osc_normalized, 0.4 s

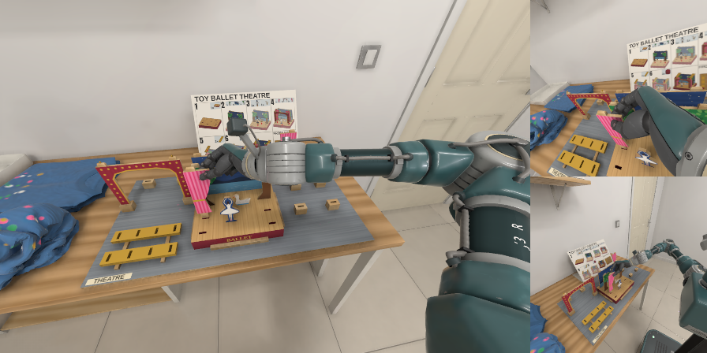R 521 6 209, 16 80 -57, 99 -15 7, 1, tips 16 39 124, 23 56 125, 7 55 125, -10 43 56, -22 42 51. Base. Head -17 40. Camera 134 -28 500, 74 -22 -64, -29 -96 0

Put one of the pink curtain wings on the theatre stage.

[-0.001, 0.001, -0.029, 0.002, -0.003, 0.000, 1.00, -0.011, 0.000, 0.006, 0.007, -0.002, 0.003, 0.000, 0.000, 0.000, 0.000, 0.000, 0.000, 0.000, 0.000, 0.000, 0.000, 0.000, 0.000, 0.000, 0.000]
